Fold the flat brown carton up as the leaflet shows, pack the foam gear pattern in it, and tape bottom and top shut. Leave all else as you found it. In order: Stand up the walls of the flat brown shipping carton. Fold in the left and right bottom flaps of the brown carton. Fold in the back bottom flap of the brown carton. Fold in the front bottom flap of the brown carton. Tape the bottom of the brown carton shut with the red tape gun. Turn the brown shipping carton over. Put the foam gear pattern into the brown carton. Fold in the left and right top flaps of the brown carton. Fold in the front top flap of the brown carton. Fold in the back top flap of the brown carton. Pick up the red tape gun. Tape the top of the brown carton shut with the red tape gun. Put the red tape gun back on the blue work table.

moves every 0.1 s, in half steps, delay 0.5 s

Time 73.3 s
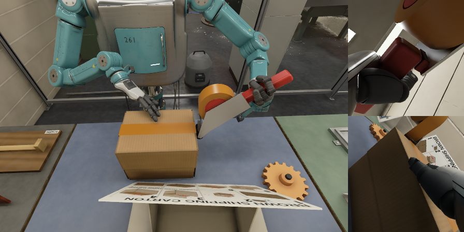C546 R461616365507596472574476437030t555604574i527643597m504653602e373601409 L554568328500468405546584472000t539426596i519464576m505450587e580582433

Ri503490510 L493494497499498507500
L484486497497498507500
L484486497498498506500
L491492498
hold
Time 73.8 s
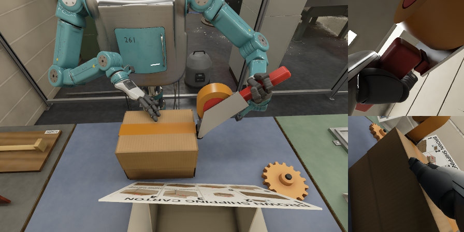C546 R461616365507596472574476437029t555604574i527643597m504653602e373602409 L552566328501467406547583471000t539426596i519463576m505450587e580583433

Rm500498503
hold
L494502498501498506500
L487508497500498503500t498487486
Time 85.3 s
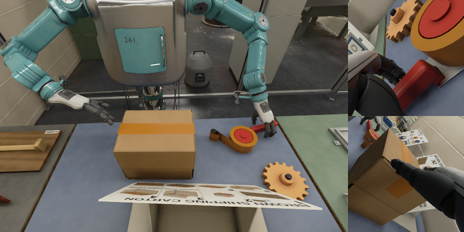C546 R424608346523595480592472473045t577574594i524628612m504639614e340574411 L589649375517599503465503594067t515494624i521412625m504412625e586572461

R500504497504500498500t494507501i500491502m500495500 L502488501
R500508497512502489500t496514501i500486501m500490500 L502458501
R500510497520504478500t499511501i500486501m500489500 L500428497499498502500
R499514494528504471500t499510500i500490500m500489500 L491412492499498504500
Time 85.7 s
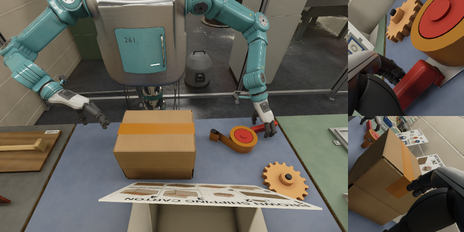C546 R424608346523595480592472473096t523494625i521607624m504608625e340574411 L589649375517599503465503594067t515494624i521412625m504412625e586572461

R499518494532504467500t499503500i500496500m500490500 L478414482498498512500e517452495
R499520494533504465500t500504500i500498500m500495500 L456438465496496525500e515466478
R499520494533504465500t500501500i500501500m500500499 L437460447491494537500e514476460
R502520494533504465500t501510500i499494500m500498500 L425476437489494545500
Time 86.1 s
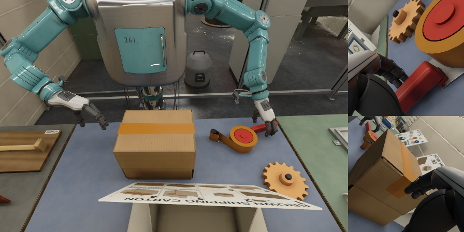C546 R424609346527595483591470472089t516496625i521598626m504602626e341575411 L590645375517599503465503594067t515494624i521412625m504412625e588569462

R502520494532504467500t500501500i500499500m500498500 L422482435488492547500e508486445
R501520496532504467500t500508500i500495500m500496500 L426484436488492547500e494528459
R500522497533504468500t500497500i500503500m500499500 L425486434488492547500
R503522497533504468500 L419490432487492548500
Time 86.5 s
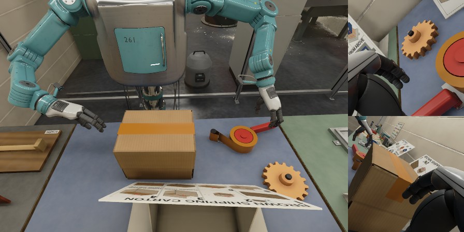C546 R425612346548587503581457461071t515504625i521588626m504590626e344580412 L584629371507600501463502593067t515494624i521412625m504412625e591559460

R503522497532504467500 L416488432487492548500
R503524497532504467500 L416488432488492550500
R503522497531504468500 L419488435488492547500
R503520497527502473500 L428490442489494540500
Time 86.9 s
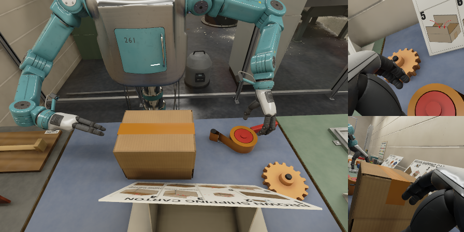C546 R426615345569569521567449447063t515509625i521586626m504588625e351588412 L567624357474596492458496591067t515494624i521412625m504412625e593558450

R503514500522502479500 L445494456491494531500
R502506501512502489500 L472498477495496516500
hold
R500500500500500500500 L502500501499500502500
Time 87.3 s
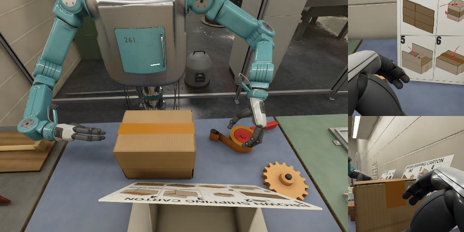C546 R427619345584543533552449432066t515507625i521588626m504587625e360595411 L548621342443580482455488589067t515494624i521412625m504412625e585576442

hold
hold
R517514501 L474514500
R534528502 L450528498
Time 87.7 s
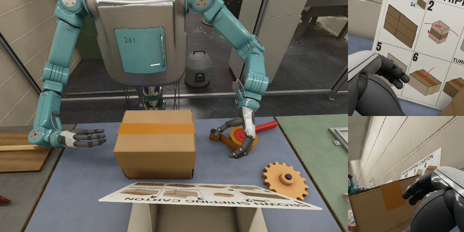C546 R427621345590523536543452424067t515506625i521588626m504588625e366598409 L535618332427564475455483588067t515494624i521412625m504412625e578586436

R546534504 L437534498
R549532503 L437530498
R544520502e523506493 L447518499
R536508500e512502497 L460508499
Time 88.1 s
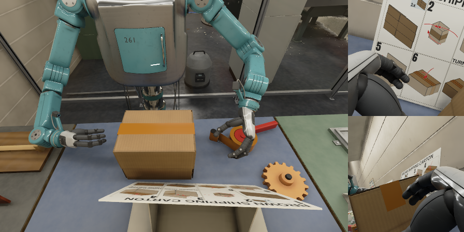C546 R427621345590523537543452423067t515506625i521588626m504588625e366598409 L535618332426563475455483588067t515494624i521412625m504412625e578586437

R527502501e508502499 L470502499
R522498502503500500500 L477498500
R518482507512500502500 L483484505
R514462511524498502500m500501500 L485470509t506503501
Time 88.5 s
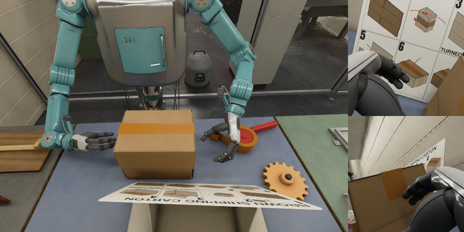C546 R436628346590523536543452423067t515506625i521588626m504588625e373601408 L523625332427563475455483588067t515494624i521412625m504412625e570594435

R510450516537496502500i500506499m500502500 L487460513t510506501
R509450520547496502500i500507499m500503500 L489460517t512509501
R509454520553498501500i500508500 L491468518t514511501
R508460519554498503500i500509500m500504501 L492474517502498501500t516512501
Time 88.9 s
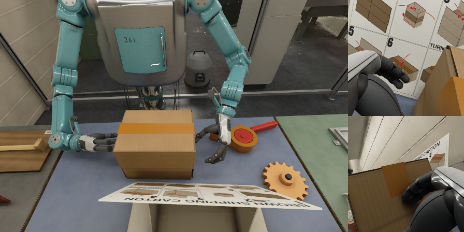C546 R441628346591522536542453423065t515506625i521585626m504587625e375601407 L518625331427563475455483588065t510492624i521412625m504412625e567597434

R509468518554496503500i500509500m500504501e457470499 L490482515t517513500
R510474516554494500500i500509499e463468491 L489488517500498503500t518513500
R512480514554494500500i501510499m500504501 L487492516t518513500
R512482514556496501500i501510500 L487496516500496503500t518512500
